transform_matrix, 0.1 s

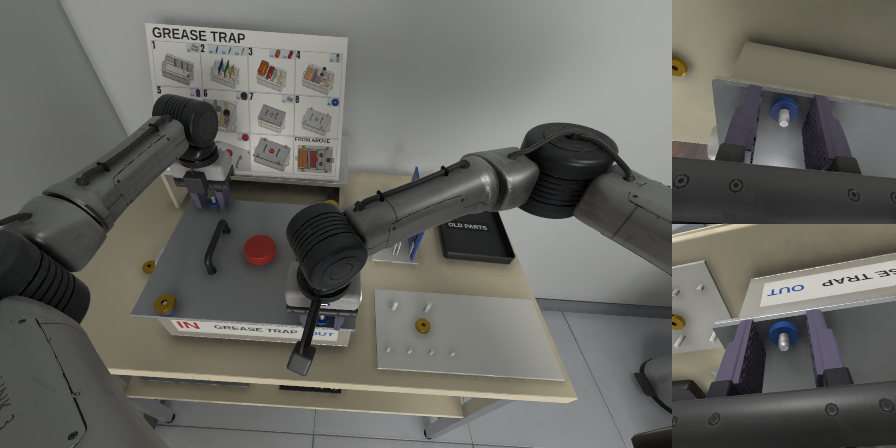R 335 184 169, 0 0 -100, 21 98 0, 36. L 613 370 169, 0 0 -100, -21 -98 0, 36. Base. Camera 129 223 615, 65 -15 -75, -17 -98 6
right matrix: -0.979 0.205 -0.003 0.335 0.205 0.979 0.003 0.184 0.004 0.002 -1.000 0.169; gripper: 0.036
left matrix: 0.978 -0.206 0.000 0.613 -0.206 -0.978 0.000 0.370 0.000 0.000 -1.000 0.169; gripper: 0.036
base: 0.000 0.000 0.000

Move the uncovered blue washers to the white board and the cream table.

right matrix: -0.979 0.205 -0.004 0.335 0.205 0.979 0.002 0.184 0.004 0.001 -1.000 0.168; gripper: 0.000
left matrix: 0.978 -0.206 0.000 0.613 -0.206 -0.978 0.000 0.371 0.000 0.000 -1.000 0.168; gripper: 0.000
